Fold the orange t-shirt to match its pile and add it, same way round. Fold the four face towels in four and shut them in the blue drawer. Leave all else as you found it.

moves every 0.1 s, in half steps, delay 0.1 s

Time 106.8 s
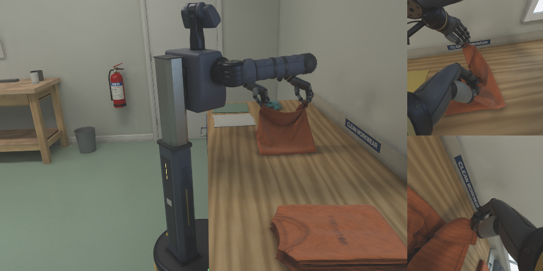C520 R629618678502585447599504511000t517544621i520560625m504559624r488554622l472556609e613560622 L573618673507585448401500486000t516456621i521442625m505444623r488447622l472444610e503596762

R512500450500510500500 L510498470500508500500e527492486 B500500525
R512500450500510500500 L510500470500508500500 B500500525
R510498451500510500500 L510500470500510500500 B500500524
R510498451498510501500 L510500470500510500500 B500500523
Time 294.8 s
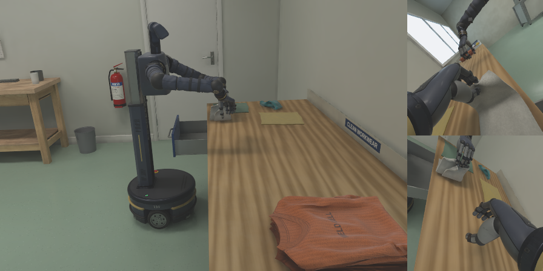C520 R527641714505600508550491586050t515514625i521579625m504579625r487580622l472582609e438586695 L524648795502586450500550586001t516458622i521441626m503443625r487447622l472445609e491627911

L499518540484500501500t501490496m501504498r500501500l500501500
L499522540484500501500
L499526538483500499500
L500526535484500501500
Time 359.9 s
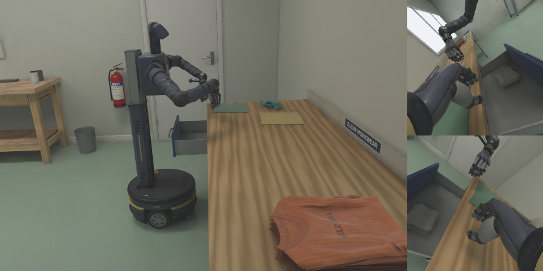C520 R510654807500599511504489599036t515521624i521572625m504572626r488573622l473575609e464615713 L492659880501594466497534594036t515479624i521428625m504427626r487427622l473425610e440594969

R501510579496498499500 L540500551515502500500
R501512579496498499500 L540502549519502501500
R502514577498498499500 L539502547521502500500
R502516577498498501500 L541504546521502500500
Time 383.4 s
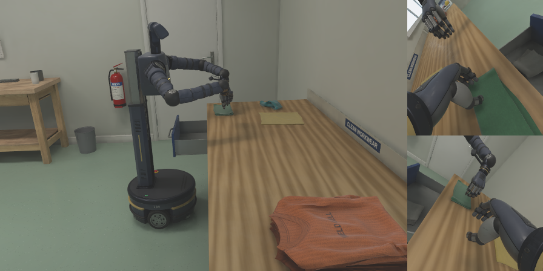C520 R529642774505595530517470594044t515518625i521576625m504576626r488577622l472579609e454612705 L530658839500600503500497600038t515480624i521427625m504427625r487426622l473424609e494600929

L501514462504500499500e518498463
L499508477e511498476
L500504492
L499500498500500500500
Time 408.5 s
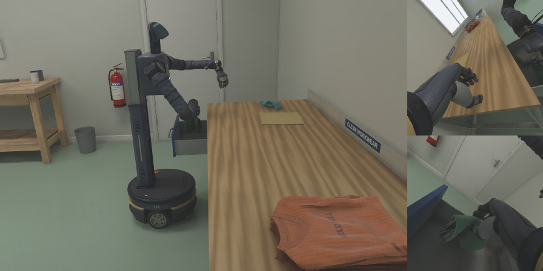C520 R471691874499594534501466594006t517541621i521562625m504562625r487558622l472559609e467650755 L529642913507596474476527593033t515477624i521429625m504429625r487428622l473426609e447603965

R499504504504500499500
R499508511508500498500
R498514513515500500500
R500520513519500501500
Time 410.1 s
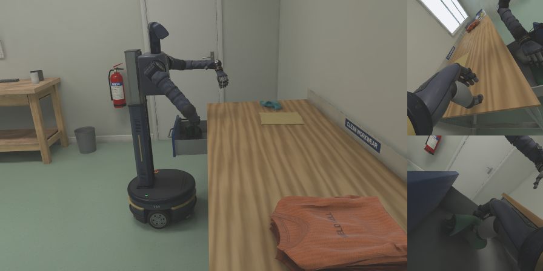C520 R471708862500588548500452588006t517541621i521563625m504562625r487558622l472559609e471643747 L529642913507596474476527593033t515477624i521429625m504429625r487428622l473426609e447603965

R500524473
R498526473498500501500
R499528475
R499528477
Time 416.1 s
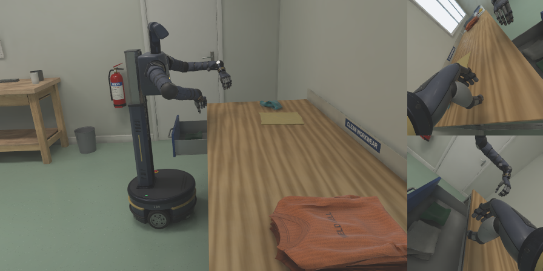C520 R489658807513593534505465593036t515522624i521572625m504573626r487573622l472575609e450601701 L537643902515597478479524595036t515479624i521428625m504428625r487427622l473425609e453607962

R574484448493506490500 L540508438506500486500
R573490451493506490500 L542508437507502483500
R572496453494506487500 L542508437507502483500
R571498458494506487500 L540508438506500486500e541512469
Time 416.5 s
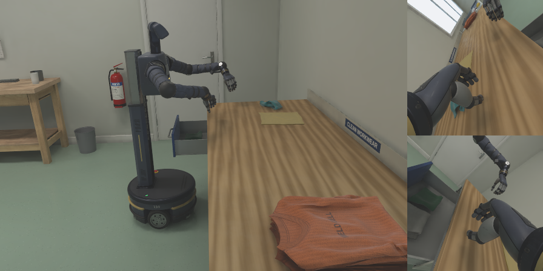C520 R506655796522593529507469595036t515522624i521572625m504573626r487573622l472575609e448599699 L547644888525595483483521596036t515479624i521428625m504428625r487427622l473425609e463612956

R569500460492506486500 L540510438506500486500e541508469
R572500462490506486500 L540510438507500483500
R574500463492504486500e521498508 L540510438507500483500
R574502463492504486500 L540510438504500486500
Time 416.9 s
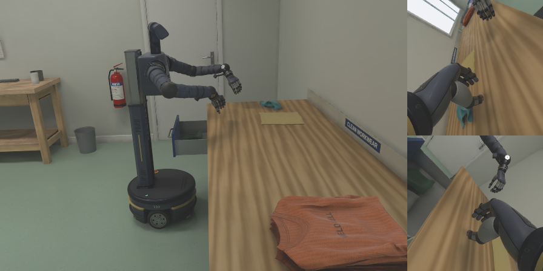C520 R522655787532592522508474596036t515522624i521572625m504573626r487573622l472575609e450599700 L556646875536593488485518597036t515479624i521428625m504428625r487427622l473425609e472614948

R575502465492506486500 L540514440505502488500
R576502469492506486500 L540514440505502488500
R578502468491506484500 L540514440503502489500
R579500470491506484500 L540516440502502487500
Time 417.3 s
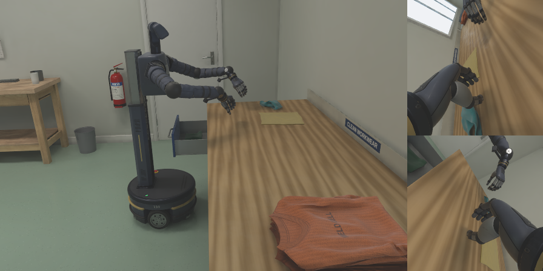C520 R539655780542589516509479597036t515522624i521572625m504573626r487573622l472575609e456600703 L566649861544589491488515598036t515479624i521428625m504428625r487427622l473425609e481617938

R577500472492504486500e533504519 L540518440502502487500
R578500474492504486500 L541520442503500489500
R579502476492504486500 L541520442503500489500
R577506479494504487500 L540522440503502489500
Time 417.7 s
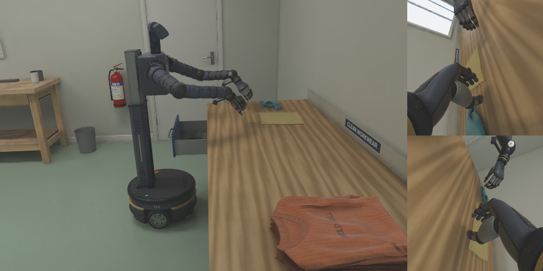C520 R557655773552585509510484598036t515522624i521572625m504573626r487573622l472575609e463602708 L575653848551586493490514598036t515479624i521428625m504428625r487427622l473425609e488620926

R577512479495504489500 L541522442503502489500
R578518481495502491500 L541524442503502489500
R576522483495502491500e548522548 L539524442502502487500
R573526484495502491500e542520550 L536522447503502489500
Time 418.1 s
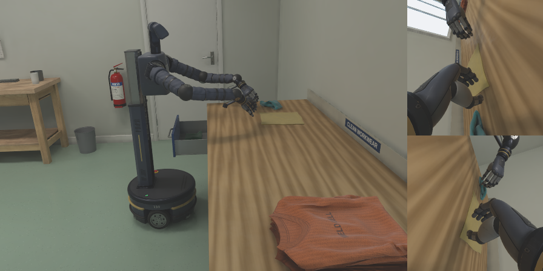C520 R575658769558581505510487599036t515522624i521572625m504573626r487573622l472575609e472607716 L585658835558581493493513599036t515479624i521428625m504428625r487427622l473425609e494621912

R563524487495502491500e540520551 L532520455503500491500
R546518492498500492500e529514541 L523516466502500493500
R528510496498500494500e521508527 L515510479500500494500
R514502498 L506502492
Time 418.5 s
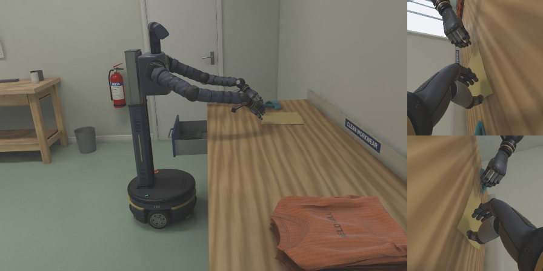C520 R587663767563578503510488599036t515522624i521572625m504573626r487573622l472575609e481611727 L591662827562578495494511599036t515479624i521428625m504428625r487427622l473425609e497621898

L499500498
hold
L500500500
hold
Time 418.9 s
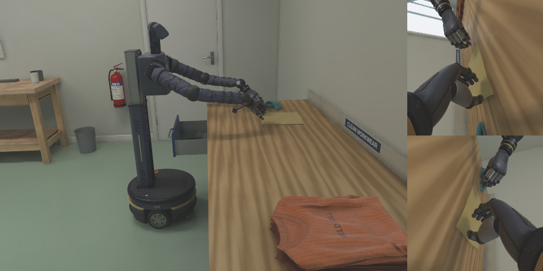C520 R588663767563577502510488599036t515522624i521572625m504573626r487573622l472575609e482612728 L592662826563577495494512599036t515479624i521428625m504428625r487427622l473425609e497622897

R500502500 L500500500
R502506499 L502506501
R504514501 L506516500
R509528503 L515528500
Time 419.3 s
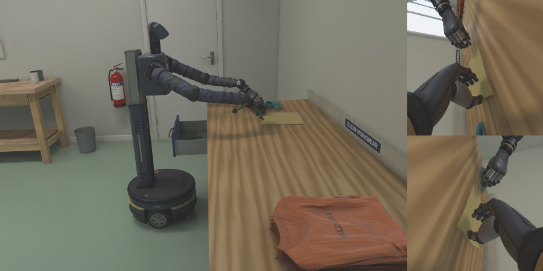C520 R589664766563577502511488599036t515522624i521572625m504573626r487573622l472575609e482612729 L592663826563577495494512599036t515479624i521428625m504428625r487427622l473425609e497622896

R514538504 L519538501
R513532502 L517534501
R506522500 L509522502
R502512501 L502512501
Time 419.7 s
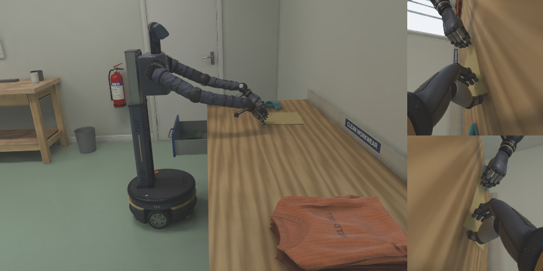C520 R591671767563577503510488599036t515522624i521572625m504573626r487573622l472575609e485615735 L596671826563577494494512599036t515479624i521428625m504428625r487427622l473425609e497622889

R500508500 L500510500
R500508500 L499508498
R500508500t500501500m500499500r500496500l500497500 L500506500t500499500r500503500l500503500
R501506502t501506499i500497499m500498499r500493500l500494500 L500506500t501493499i500503500m500502500r500506500l500506500
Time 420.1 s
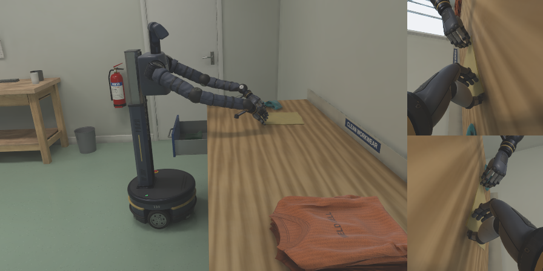C520 R591672767563577502510488599035t514522624i521572625m504573626r487573622l472574609e485617737 L596672826564577495494512599036t514479624i521428625m504428625r487427622l473425609e497623887

R501506504t501510498i500495499m500497499r500494500 L501506496t502487497i500506499m500503499
R502506506t502515497i500493499m500496499 Lt502482496i500509498m500505499
R501504504t502515496i500492499m500496499l500498500 L501504496i500508498m500504499r500502500l500502500
R501504502i500493499m500496499r500498500l500498500 Lt501491498i500507499m500504500r500502500l500502500
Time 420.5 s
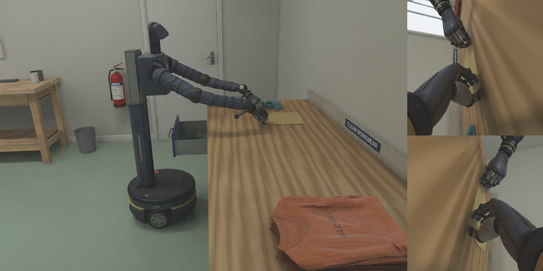C520 R591673768563577503510488599020t515533622i521567625m504569625r487566622l472569610e486617737 L596672825563577494494512599017t516465621i521433624m504432624r487433622l473431609e497623886

R501504502t501507498i500493498m500496499r500497500l500497500 L501504498i500506499m500503499r500503500l500503500
R501504502i500494499m500496500r500497500l500497500 L501504498t501496499i500506499m500503499r500503500l500503500
R501504502t500503500i500494499r500497500l500497500 L501504498i500506499m500503499r500503500l500503500
R501504502m500498500 L501504498m500503500r500503500
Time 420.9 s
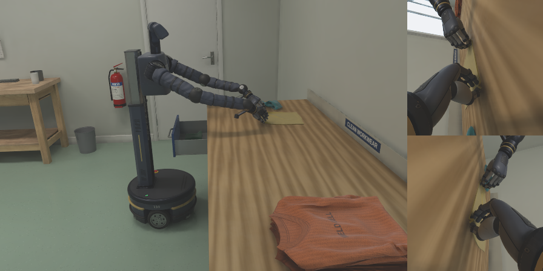C520 R592673769563577503510488599007t517541620i520563624m504564624r487563622l472566610e486617738 L596672824563577494494512599007t516459620i520437624m504436623r487436622l473434609e497622885

R501504504t500503500i500495499m500497500r500497500l500497500 L501504498t500497499i500505499l500502500
R501504504t500504499i500495499 L501504498t500496499i500505499m500502500r500502500l500502500
R501504504i500495499m500497500r500497500l500497500 L501504496
R501504504t500505499i500495499 L501504496r500502500l499502500
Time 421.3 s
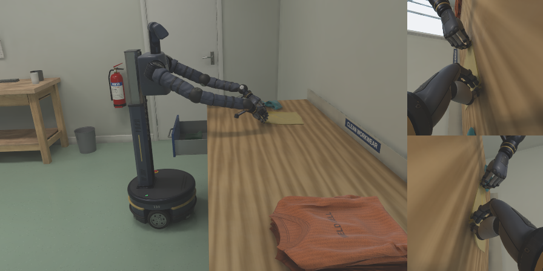C520 R592673770563577503511488599003t516542621i520560624m504561624r487560622l472562610e486617738 L596672823563577494494512599004t516458620i520439624m504439623r487439622l473437609e497622884

R502504506i500494499m500498500r500498500l501498500 L501504496t501495499i500505499m500501500
R502504506t501506498r500498500 L503504495
R502504506t501507498i500494499m500498500r500498500l500498500 L503504495m500502500r500501500l500501500
Rt501508497i500494498m500498499r500498500l500498500 Lt501494498i500505499r500501500l500502500
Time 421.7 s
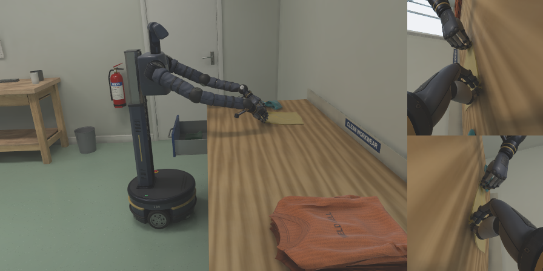C520 R592672770563577502511488599002t516542621i520559624m504559624r487558622l473560610e486617738 L596672822563577494494512599003t515458621i520441624m504440623r487441622l472438609e497622883

Rl500498500 Lr500502500
Ri500493498m500498500r500498500l500498500 Li500505499m500501500
Rr500499500 Lt501493498m500501500l500501500
Li500505499
Rt501509497 Li500506498m500502500r500501500l500501500
Ri500493498r500499500l500499500 Lt502492497l500501500
Rt501510497m500499500 Lr500501500l500501500
Ri500492498 Lr500501500l500501500
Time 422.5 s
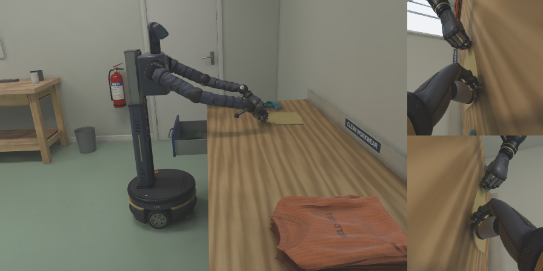C520 R592672771563577502511488599001t516542622i520559625m504557624r487555622l472557610e486617738 L596672822564577494494512599001t515458621i520441624m504443623r487443622l472442609e497621882

R501506502m500498499r500499500
Rt501510496i500491497r500499500l500499500 Li500507498
R501506502t501511496m500498499 Lm500501500
Rr500499500
L500504500r500501500
R498498501501500502500i500491497 L496498501499502502500t501491497l500501500
R493490498503498503500 L493490504
R486476494506496505500l500499500 L484476509495502506500m500501500
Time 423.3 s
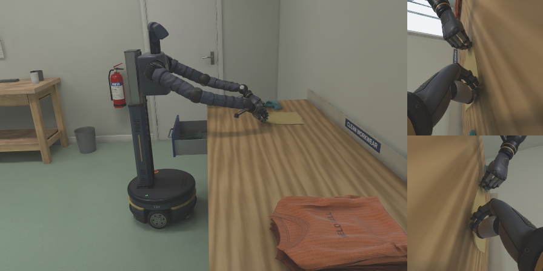C520 R592672771563577503511488599000t516542622i521559625m504555623r487553622l472555610e486617737 L596672822563577494495512599000t515458621i521441624m504444624r487445622l472442609e497622883

R479460492508494506500 L474462512492504507500i500508498l500501500
R471452494509494508500 L467454514492504509500r500501500e498498563
R468452497509494510500e485472463 L462454513492504509500t502492497e500494563
R464456498507494510500 L460456512493504511500i499509497m500502500l500501500
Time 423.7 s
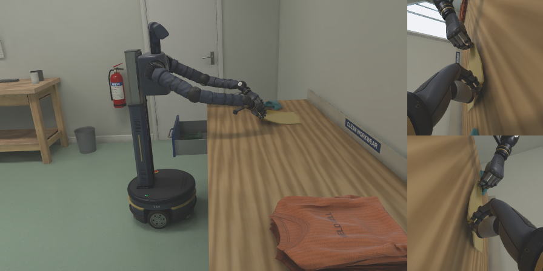C520 R587665770559580509508483598000t516542622i521559625m504555623r487553622l472555610e483614731 L591665824559580489496516599000t515456621i521441625m504444624r487445622l472444609e497623894

R459458502507494510500 L455462511493504511500
R455460503507494510500i499490497 L453462512495504510500r500501500
R453462504507494510500 L452462513495504510500t502492497
R454462506507494508500 L451462511495504510500
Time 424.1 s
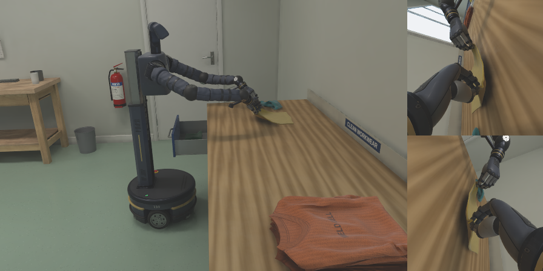C520 R578656770552584516505479598000t516543622i521559625m504555623r487553622l472555610e478609723 L581656826553583483498521598000t515455621i521442625m504446624r487446622l472444609e495622906

R452464506507494508500m500498500r500499500 L448464509493504511500l500501500
R450466507505494511500 L448466509493504511500i500509497
R450466507505494511500t501511496e475478472 L447466510495504510500
R449464505507494510500i500489497e475476472 L447466510495504510500
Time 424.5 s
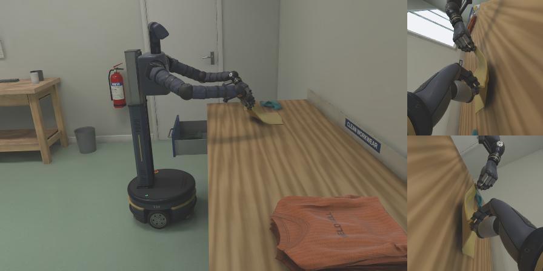C520 R567648771546586522503475597000t516542622i521559626m504554624r487552622l472555610e472606716 L569648828546586478499526597000t515455621i521442625m504446624r487447622l472445609e492622916

R449466505507494510500l500499500 L448468509495504512500m500501500r500501500
R449466505507494510500t501512495i500489496r500499500 L450468509493504512500
R451466504505494511500i499489496m500498500 L448466507493506511500
R449468505505496511500l500499500 L448468507495506510500
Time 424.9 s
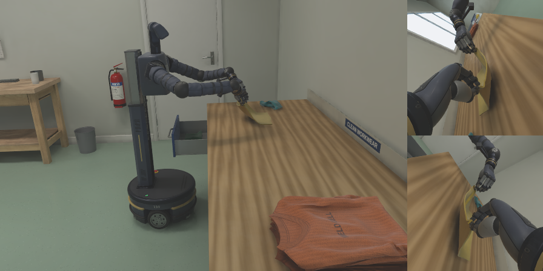C520 R556641773538588528501470595000t517542623i521558626m504554624r487552622l472554610e467602710 L558641830539588473499530596000t515454621i521442625m504446624r487447622l473445609e489621923

R448470507505496511500 L448468507497504511500
R447472505504496513500 L445468506497504511500
R447470504504496513500 L443470507495504512500e489488526
R447470505505494511500i500488496 L443472507496504514500e489486526
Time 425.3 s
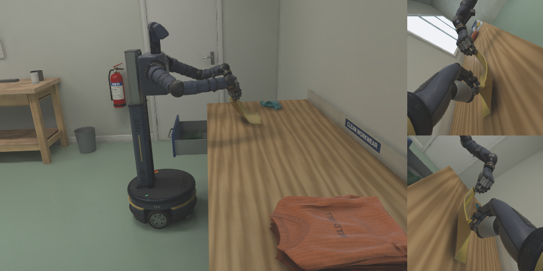C520 R544634774530590531500467594000t516542623i521559626m504553624r487551622l472553610e461599705 L546634831531590469500533594000t515454621i521442625m504446624r487448622l473445609e487619929

R447470505505494511500 L443470507495506512500
R447470505505496511500 L445470506495506512500
R447470505503496511500 L447470505495504512500
R449470505503496511500r500499500 L449468505495504512500
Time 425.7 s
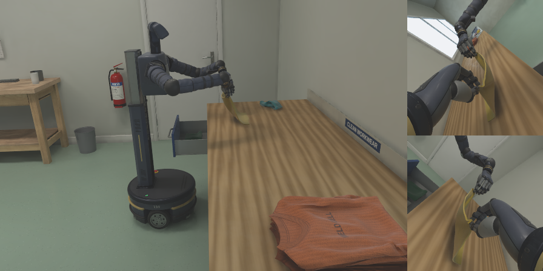C520 R532627775521591536500463593000t517543622i522559626m504552624r487551622l472553610e454596702 L533628833522591465500536593000t515454621i521442625m504446624r487448622l473445609e484617934

R453468504505496511500 L449468505497504511500
R455466503506494513500e480480489 L451464504497506511500
R457464503503494511500e483484493 L456462505495506512500
R461458503503496511500e486488494 L460460506496504514500
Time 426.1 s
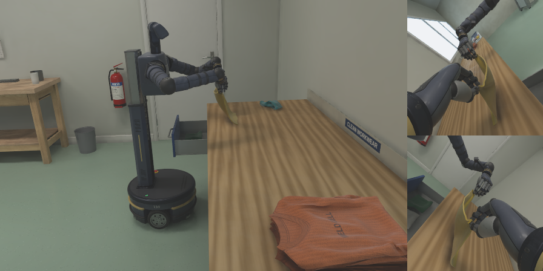C520 R521620776512591539500461592000t517543622i522559626m504552624r487550622l472553610e449593699 L521620833513591461500539592000t515454621i521442625m504446624r487448622l473445609e482615938

R465458502505496511500 L463456503495504512500
R469458501505494511500 L470456503495504510500
R475458501505496509500 L476456503497504509500
R484468501502498506500 L482468501498504507500
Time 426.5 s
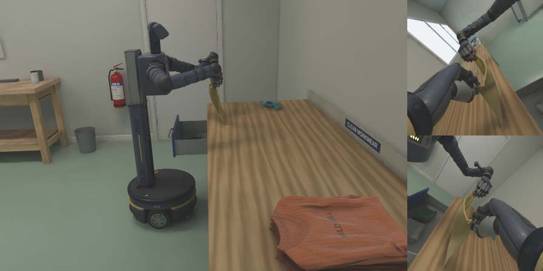C520 R513611776503591542500458591000t517543622i522559626m504552624r487550622l472553610e446590698 L513611834504590458500542591000t515454621i521442625m504446624r487448622l473445609e482613940

R490480501501498504500 L487480500
R496490501 L494490500499502502500
hold
R500500500
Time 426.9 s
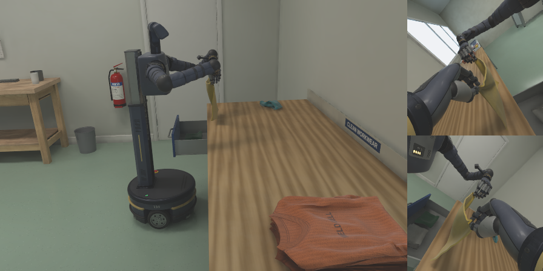C520 R510606777500590543501457590000t517543622i522559626m504552624r487550622l472553610e446589698 L510606834500590457500543590000t515454621i521442625m504446624r487448622l473445609e483611939

hold
hold
hold
hold
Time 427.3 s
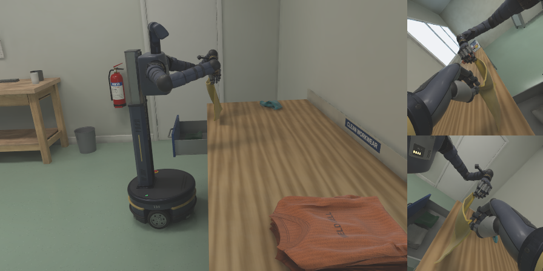C520 R510606777500590544501456590000t517543622i522559626m504552624r487550622l472553610e446589698 L510606834500590456500544590000t515454621i521442625m504446624r487448622l473445609e483611939

hold
hold
hold
hold
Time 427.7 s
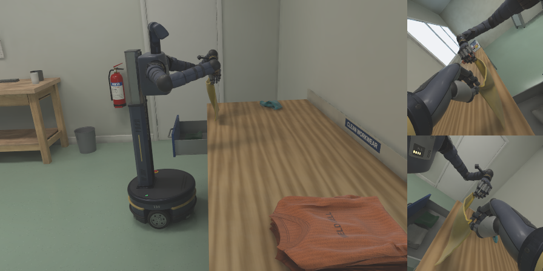C520 R510606777500590544501456590000t517543622i522559626m504552624r487550622l472553610e446589698 L510606834500590456500544590000t515454621i521442625m504446624r487448622l473445609e483611939

hold
hold
hold
hold
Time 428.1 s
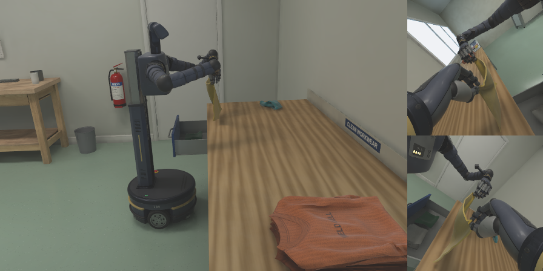C520 R510606777500590544501456590000t517543622i522559626m504552624r487550622l472553610e446589698 L510606834500590456500544590000t515454621i521442625m504446624r487448622l473445609e483611939

hold
hold
hold
hold
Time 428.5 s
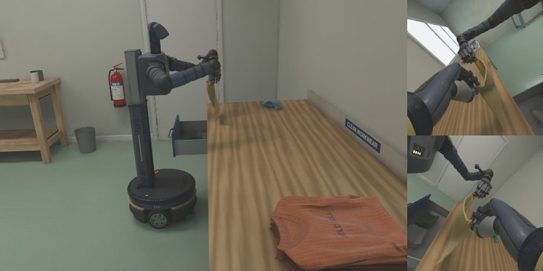C520 R510606777500590544501456590000t517543622i522559626m504552624r487550622l472553610e446589698 L510606834500590456500544590000t515454621i521442625m504446624r487448622l473445609e483611939

hold
hold
hold
hold
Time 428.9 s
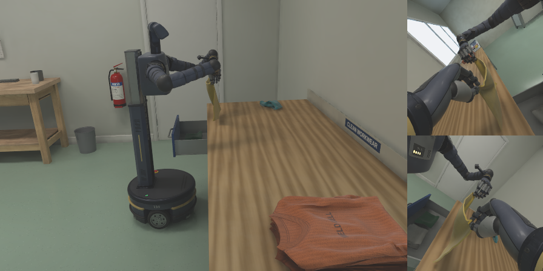C520 R510606777500590544501456590000t517543622i522559626m504552624r487550622l472553610e446589698 L510606834500590456500544590000t515454621i521442625m504446624r487448622l473445609e483611939

hold
hold
hold
hold
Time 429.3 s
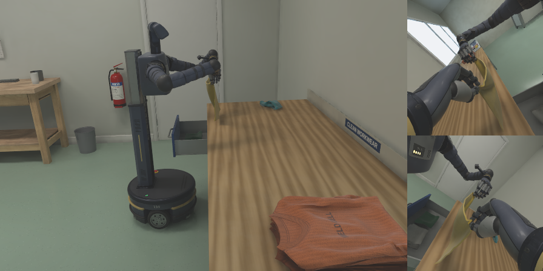C520 R510606777500590544501456590000t517543622i522559626m504552624r487550622l472553610e446589698 L510606834500590456500544590000t515454621i521442625m504446624r487448622l473445609e483611939

L501500502
R502504499 L505504503
R508510498 L507510504
R515518495 L514518504
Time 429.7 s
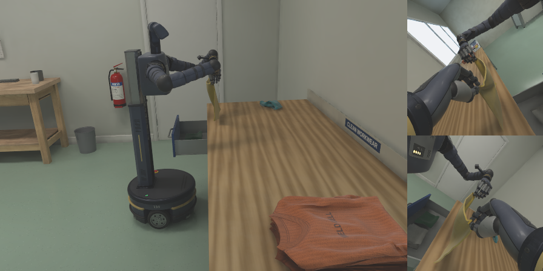C520 R510607777500590544501456590000t517543622i522559626m504552624r487550622l472553610e446590698 L510606834500590456500544590000t515454621i521442625m504446624r487448622l473445609e483611939

R520526496 L520524504
R524530497 L526530503502500499500
R531530499498500501500 L530532501504500499500
R534530500496500499500 L533530498504500501500
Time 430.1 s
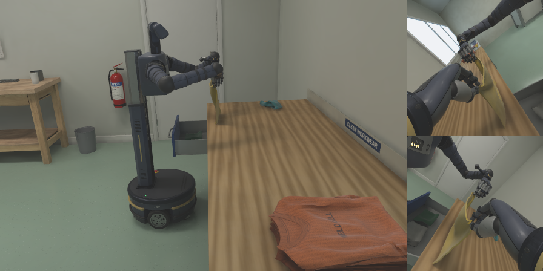C520 R514612776500590544501456590000t517543622i522559626m504552624r487550622l472553610e449591699 L515612835500590457500543590000t515454621i521442625m504446624r487448622l473445609e482614939

R534530500494500500500 L535530498504500501500e507502489
R534530500 L535530500
R535530500496500499500 L535526500504500499500
R535528500496500499500 L534528500
